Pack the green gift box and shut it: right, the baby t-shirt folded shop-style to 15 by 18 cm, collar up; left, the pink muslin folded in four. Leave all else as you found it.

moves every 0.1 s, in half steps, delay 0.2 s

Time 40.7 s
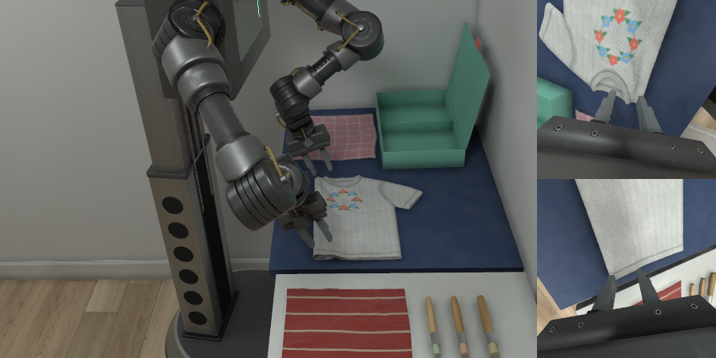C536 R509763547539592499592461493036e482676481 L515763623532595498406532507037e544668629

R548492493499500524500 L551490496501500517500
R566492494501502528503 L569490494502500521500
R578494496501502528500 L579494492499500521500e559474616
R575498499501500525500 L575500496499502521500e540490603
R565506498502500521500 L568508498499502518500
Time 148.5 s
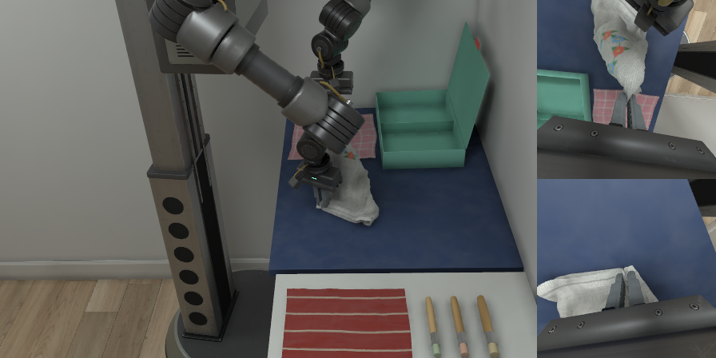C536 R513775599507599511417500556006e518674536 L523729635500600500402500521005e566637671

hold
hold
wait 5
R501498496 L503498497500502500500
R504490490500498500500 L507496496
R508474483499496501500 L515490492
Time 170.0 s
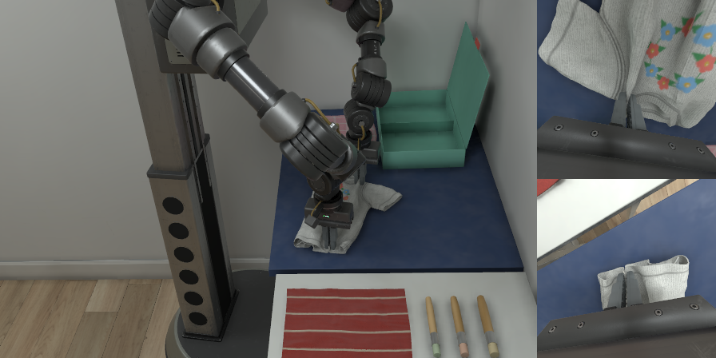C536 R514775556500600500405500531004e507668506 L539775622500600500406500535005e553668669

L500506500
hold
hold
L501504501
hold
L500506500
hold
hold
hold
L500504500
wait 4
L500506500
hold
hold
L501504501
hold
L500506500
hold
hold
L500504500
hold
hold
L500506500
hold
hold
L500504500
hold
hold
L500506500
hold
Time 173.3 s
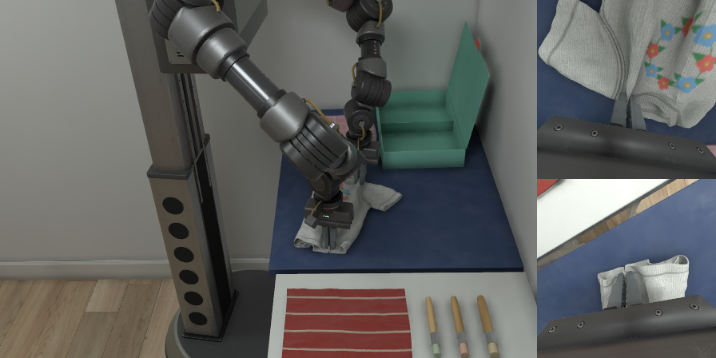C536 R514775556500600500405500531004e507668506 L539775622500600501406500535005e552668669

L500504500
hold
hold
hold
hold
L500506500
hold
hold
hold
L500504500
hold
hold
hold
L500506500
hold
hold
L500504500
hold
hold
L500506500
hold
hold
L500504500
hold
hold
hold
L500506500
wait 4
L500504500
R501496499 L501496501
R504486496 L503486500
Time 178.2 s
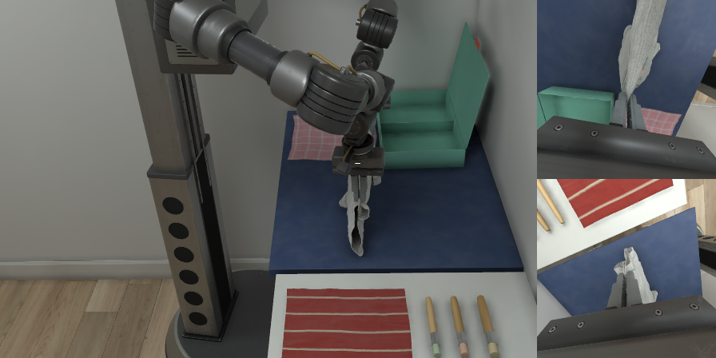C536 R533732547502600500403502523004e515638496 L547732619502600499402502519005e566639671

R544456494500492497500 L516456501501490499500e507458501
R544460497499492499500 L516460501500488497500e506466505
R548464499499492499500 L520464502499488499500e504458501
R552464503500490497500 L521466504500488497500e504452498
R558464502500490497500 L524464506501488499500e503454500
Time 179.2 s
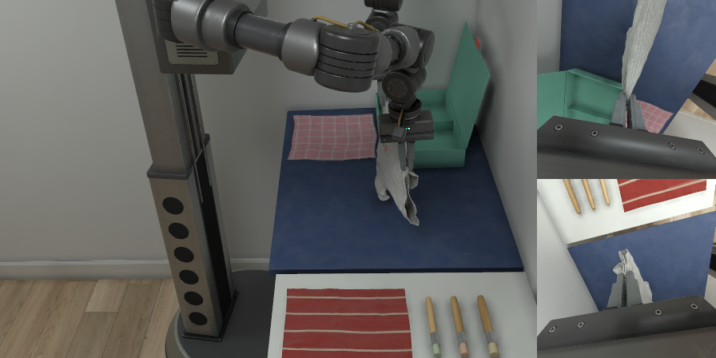C536 R560712547506600501400506507004e522622501 L558712621506600500400506497005e569617672

R577474523500486497500 L537474519501484496500
R579476527500486494500 L540476521501484496500
R580478531500486494500 L540478524500484494500e499468518
R580480537501486496500 L539482528500484494500e498458517
R581482543501484496500 L538484533501484496500
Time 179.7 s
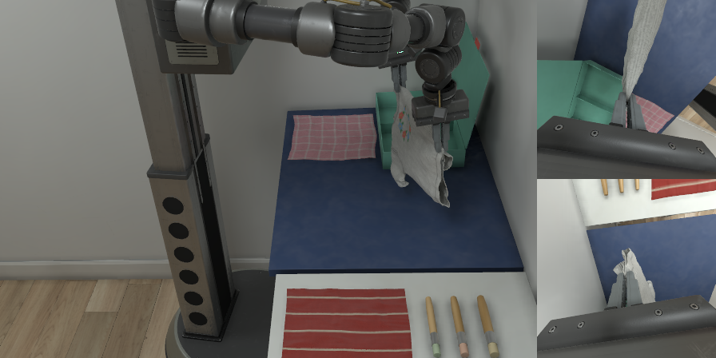C536 R580705553509600502401510495004e530617512 L568705625509600501402509483005e569611678

R572488543500486494500 L532488533501484496500
R562490539500488494500 L529490530501486496500
R543494530501490496500 L521494525500490497500
R526496519 L512496514501494499500
R512498508 L504498504
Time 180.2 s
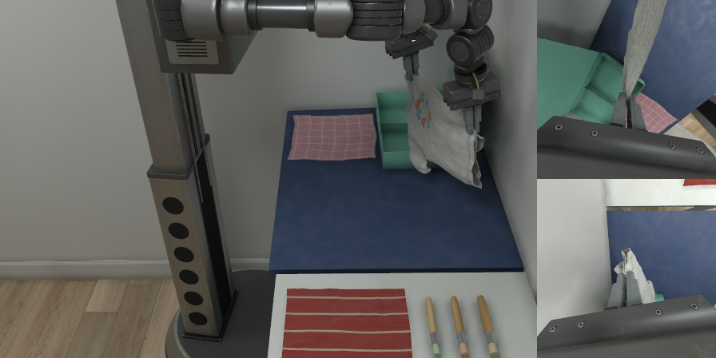C536 R598702563512599504402513483004e538615531 L576702633513599503405513470005e569605683

L500498500
hold
hold
hold
hold
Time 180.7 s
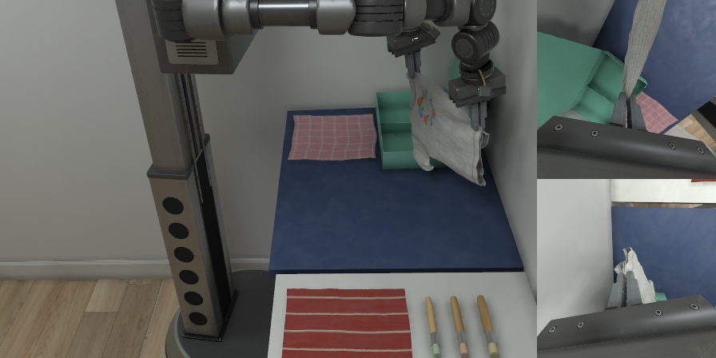C536 R601701565513599505403514482004e539615536 L577701634513599504406514469005e569605685

hold
hold
R499500499500498500500 L499500499500498500500
hold
hold
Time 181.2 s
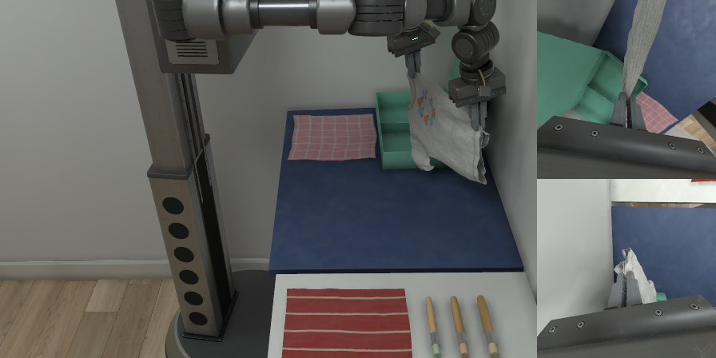C536 R601701565513599505403514482004e539615536 L577702634513599504406514469005e569605685

hold
hold
hold
hold
hold
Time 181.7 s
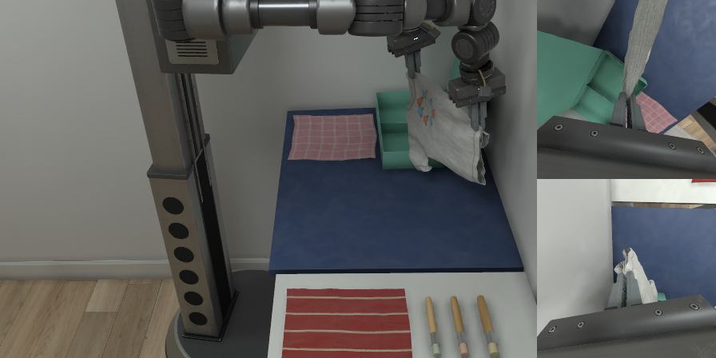C536 R601701565513599505403514481004e539615536 L577702634513599504406514468005e569605685

hold
hold
hold
hold
hold
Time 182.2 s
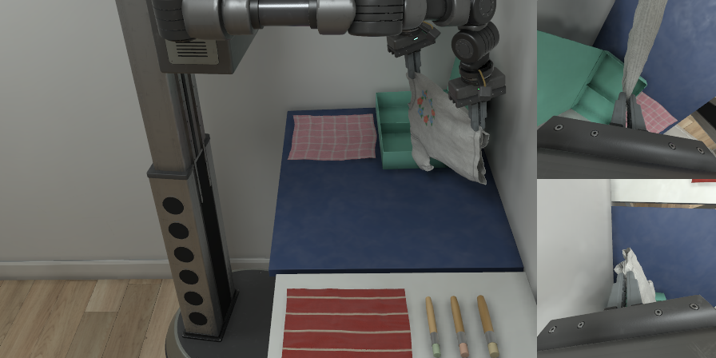C536 R601701565513599505403514481004e539615536 L577702634513599504406514468005e569605685

hold
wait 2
R500502500 L500502500500502500500
R499506501500502500500 L497506500
R497514500 L494514500500502500500
R494522500500502500500 L493520499500504500500
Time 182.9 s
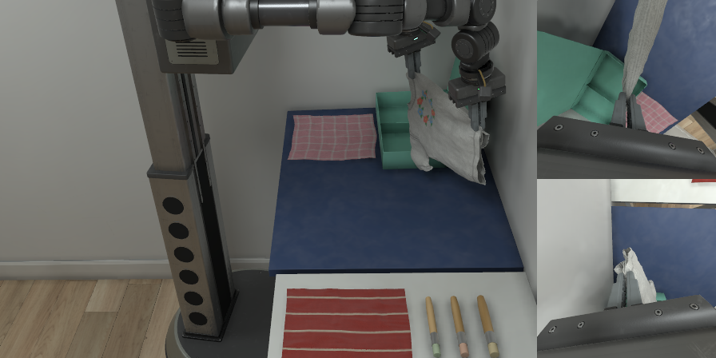C536 R601702565513599505403514481004e539615536 L577702634513599504406514468005e569605685

R492528500500502500500 L489526498501504501500
R489530500500502500500 L486532498501504501500
R486532498 L481534496501502499500
R481534496 L477534495
R477534495501500499500 L471534492
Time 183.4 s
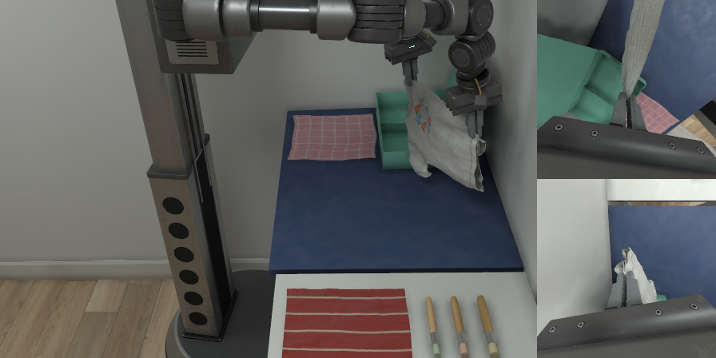C536 R599707565513599505402514483004e539619535 L575707634512599504405513471005e570609683

R471536492501498499500 L467534491500498500500e501526479
R467536491 L460536490e501522476
R463536493501498499500 L459536489500498497500
R459538491 L454538490
R459536489500498497500 L454536487501498499500
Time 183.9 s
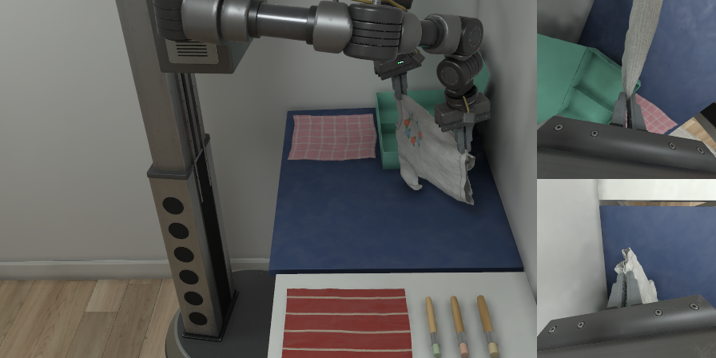C536 R593716563513599505403514482004e537624529 L568716632513599505405514471005e570616679

R456538489500498497500 L452538487501496499500
R454540487 L450540486
R453540486501498499500 L450540486500498497500
R453540486503498497500 L450538486
R454538487 L450538486503498497500
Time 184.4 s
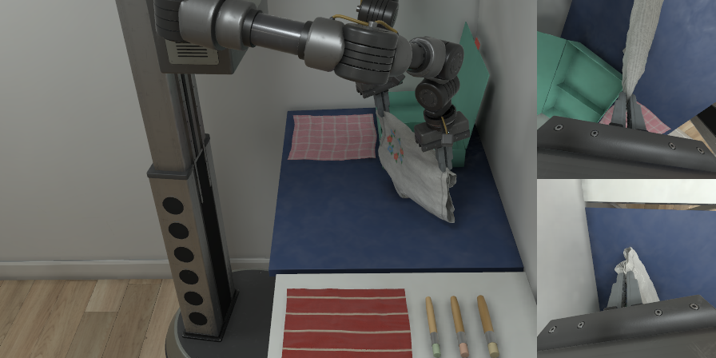C536 R581728560515599506403516481004e531632517 L555728628515599506406516469005e568627668

R456540486501498499500 L453540486503498497500
R460538487500498497500 L454540484
R459540486500498497500 L456540486500498497500
R461540488501498496500 L459540486e475536454
R460542487 L457540487501498496500e475538457
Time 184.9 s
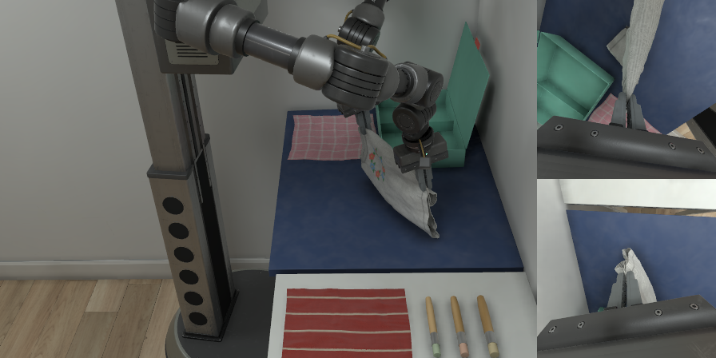C536 R571737557517598507404518480004e526637511 L544737625517598507407519468005e564636660

R459540486503498497500 L457540484e472542460
R459542486503498497500 L456542483503500497500
R461542486501500496500 L457540484501500496500
R461542486501500496500 L454542484501498496500
R460542484501498496500 L457542484501498496500
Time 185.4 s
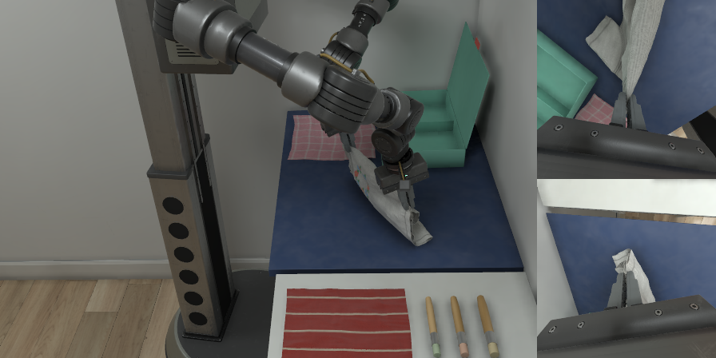C536 R560747554520598509405521479004e520644504 L533747621520598508408522467005e557647649

R460542484503498494500 L456542483501498496500
R460542484 L456542483501498496500
R458542483501498496500 L457542482501498496500
R460542484503498494500 L458542483503500494500e448558482
R458544483503498494500 L457542484503500494500
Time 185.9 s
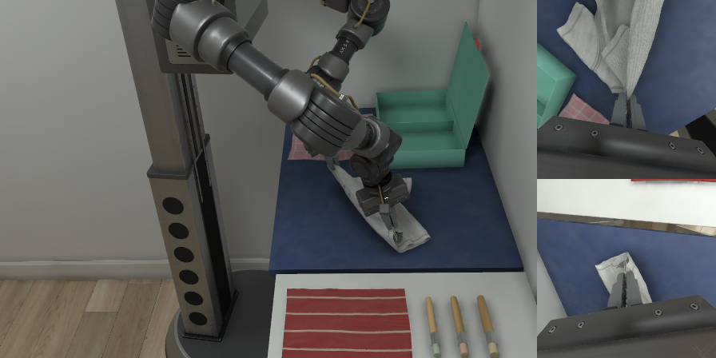C536 R550758550524597510406525478004e512652499 L521758617524597510410526466005e547659640

R461540486 L460540484e450552489
R468534487501500496500 L466534484501500496500e455546493
R478524491 L476524491e466534498
R486516495501500499500 L484516496
R496506499501500499500 L494506497
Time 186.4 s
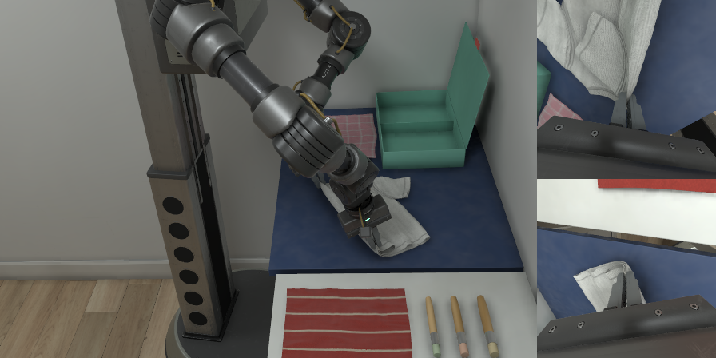C536 R540770546528595512407530478004e502660494 L510769612528595512411530466005e532674636

L499502499
hold
L500500500500498500500
hold
hold
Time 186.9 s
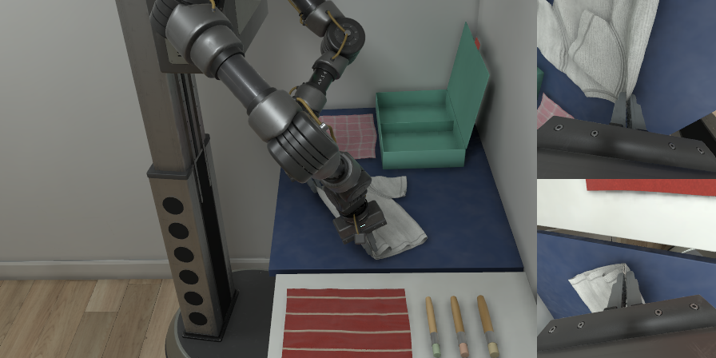C536 R539771545528595513407530478004e501660494 L509771612528595512411530466005e531674635

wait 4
R501498501500500500507 L500498500500500500506
R501496501500500500518 L500498500500500500517
L500496500
R500498500
R499496499 L500496500
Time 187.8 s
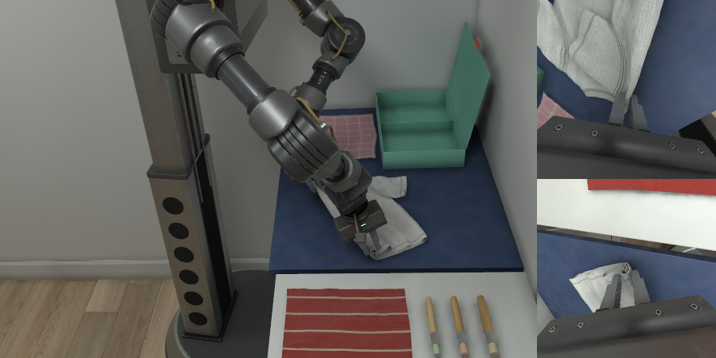C536 R539770546528595513407530478022e501660494 L509770612528595512411530466022e531674635

L499496501
R500494500500504500500 L499494501
R501492501501508501500 L501494501
R501486501504516504500 L501488501
R501482501504524507503 L501482501499500501503
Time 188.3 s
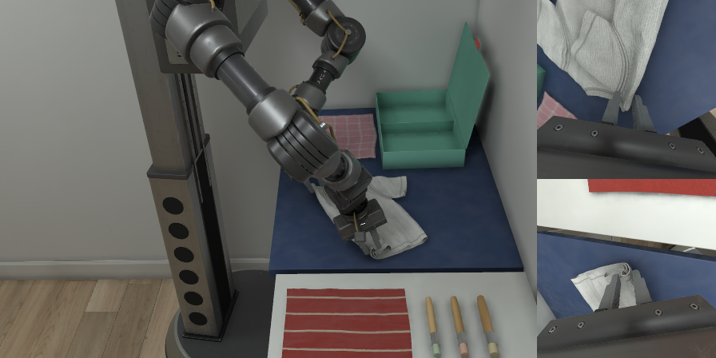C536 R539769545528595512407530480022e501659493 L509769612528595512411530466022e532674635

R501476501504530507500e507488498 L501478501499500504500
R504472501506534508500e508486497 L503476503499500504500
R506472503507536507500e506488497 L506476503
R506476503507536507500 L506478503497500503500
R506482503506536508500 L506480503499500504500e519480504
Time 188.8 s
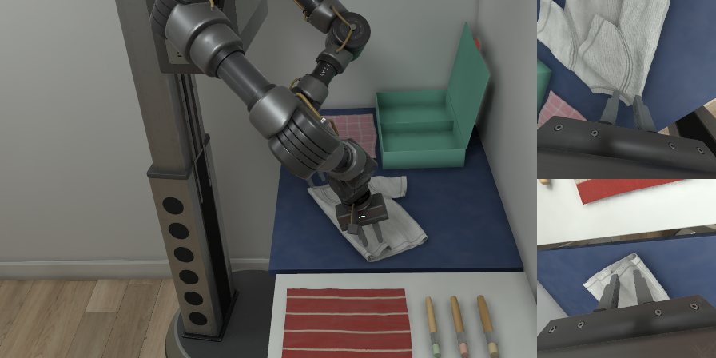C536 R540764546526596510403525504025e502657493 L510764612526596511411528465025e535671636

R506486503507536510500 L507484504499500504500e521476501
R507490504506536508500 L509488503499500504500
R509492503506536505503 L511490505499500504503
R511494505506536505500 L516492504499500504500
R511494505506534505500 L521494504499500504500
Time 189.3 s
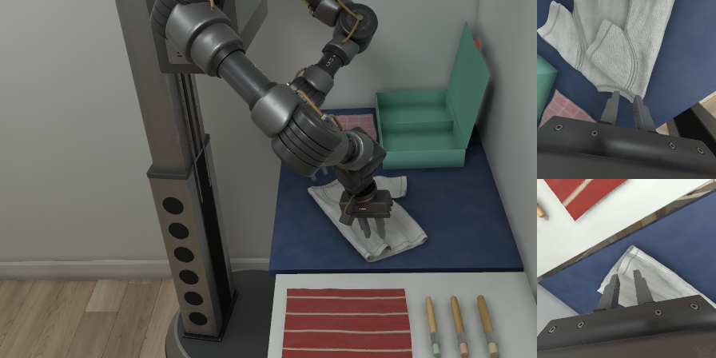C536 R541760546522597508408518536025e503656493 L512760613522597510410525465025e539667637

R514494508506534505500 L527496503497500506500
R514496508504534504500 L531496505497500506500
R516496509504536504500 L537496505497500506500
R517496508506536505500 L543494504496500504500
R517494508506534505503 L545496504496500504500
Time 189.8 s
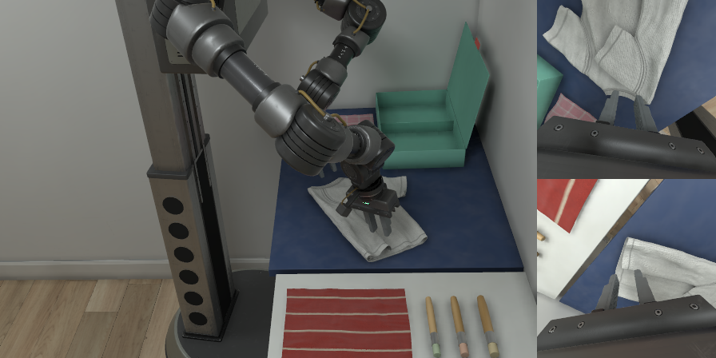C536 R545758548520598507424511564028e505658495 L518759614518598508409520465028e545664643

R517496508504534507500 L548496504497500506503
R519496509503534506500 L550496503499500504500
R520496511504536504500 L551496504499500504504e523478528
R519498509504536504500 L548498504497500506500e523476528
R517498508506536505500 L548498504497500506500e521480530
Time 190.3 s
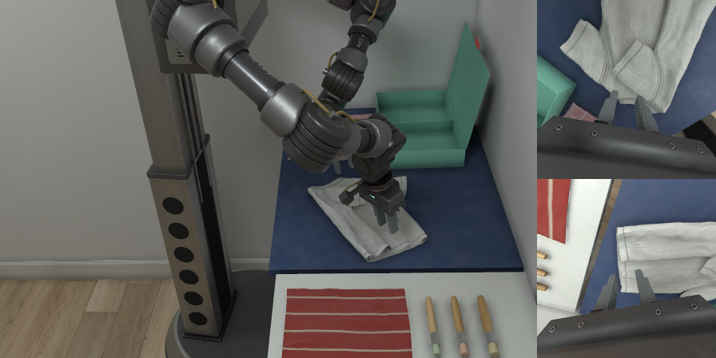C536 R550757550517598505447505585031e508659500 L530758615514599506408515464032e552660652

R517498508506536505500 L547498503496500504500
R517498508506534505503 L547498503496500504500
R516500509504534504500 L541498503497500506500
R514500508504534504500 L538498503499498504503
R514500505504536504500 L534498502499500504500
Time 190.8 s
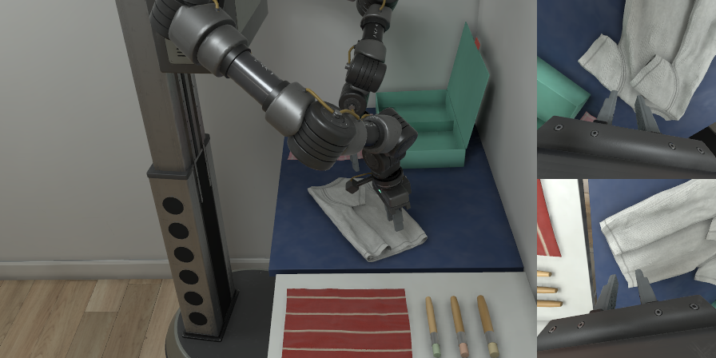C536 R554757552514599505476498597034e510661504 L542757616509600504407510464032e557655659

R513500504503536506500 L530498500497500503500
R511500505502536504500 L525500499497500503500
R511502505502536504500 L524502501
R511504505500536503500 L523504502499500501500
R510504504502536504500 L523504502
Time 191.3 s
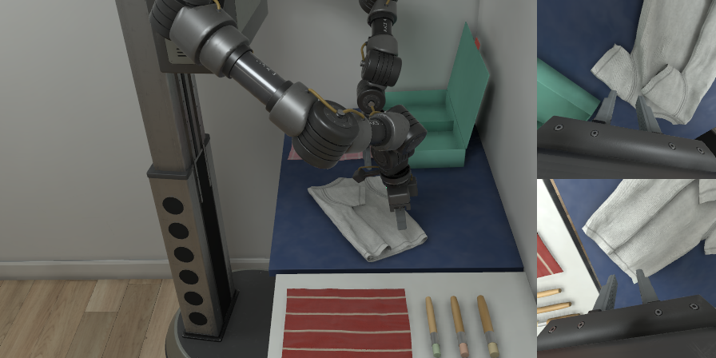C536 R557757553512599504508495600034e512663508 L550757616506600502407506463035e559653663

R511506502502536504500 L523506502500500503500
R513506504502536504503 L521506501
R511508505499536504500 L521508501499500501500
R510510504499536504500 L518508501499500501500
R509510505502536504500 L520510502
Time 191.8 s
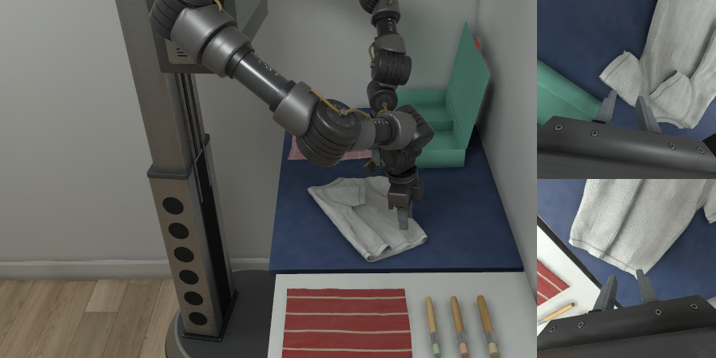C536 R561759554509600502540495592034e514666513 L556758616504600502407504463035e560653664

R510510504502536504500 L518512501499500501503
R510512504502536504500 L517512499e500500494
R509512503500536503500 L517512499499500501500
R509514503500536503500 L517512499
R509514503502536504500 L514514502
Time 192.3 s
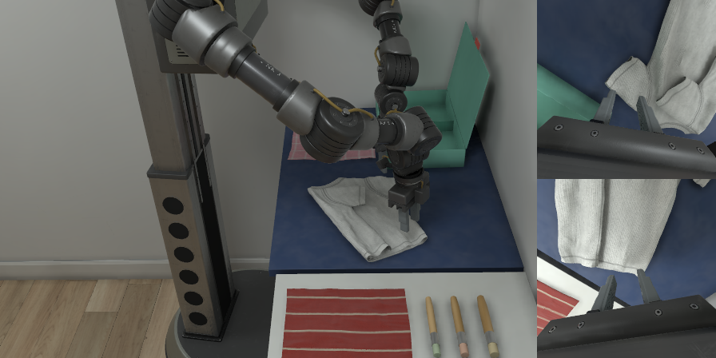C536 R563762556505600500570497572037e516669521 L562762616502600501407502463038e559654663

R507514504502536504500 L510516501499500501500
R507514504502534504500 L511516500
R509514503500532503500 L511514500499500501500
R506512503500528503500 L507512498
R504508501500520503500 L503508500
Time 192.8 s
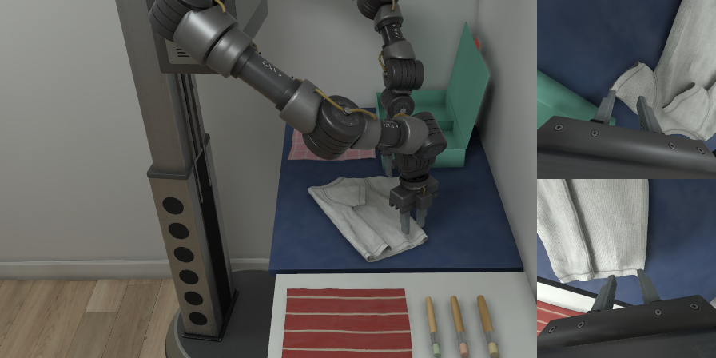C536 R565765556501600500587499549037e517671526 L565765616501600500407501463038e558656663

R501504501500512503500 L501506499
R501502501500506500500 L500502500
hold
hold
hold
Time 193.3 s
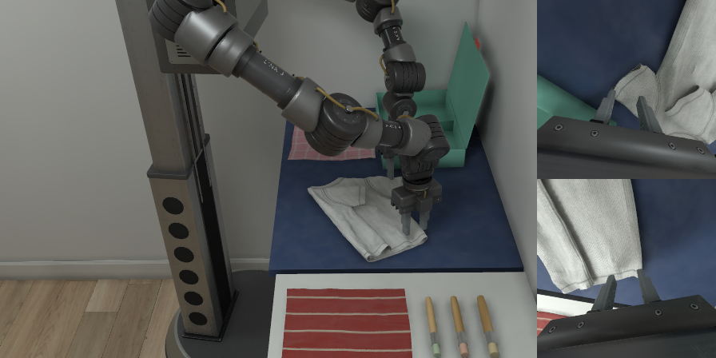C536 R566767557500600500593500537037e518671530 L565767616501600500407501463038e557657662

R501506499 L500506500501500501500
R503512500 L500512500
R504520501 L500520500
R507524501500500500497 L501522501499498501500
R507522501 L501522501
R506516500499500499497 L500516500
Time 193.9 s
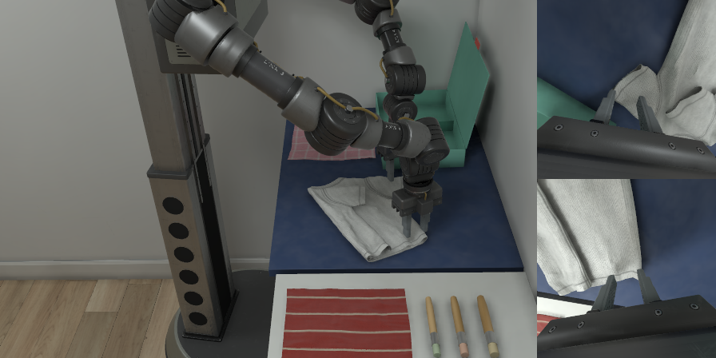C536 R567770557500600500593500537037e519672533 L565770616500600501407500463038e556660660

R503510500 L500508500
hold
hold
hold
hold
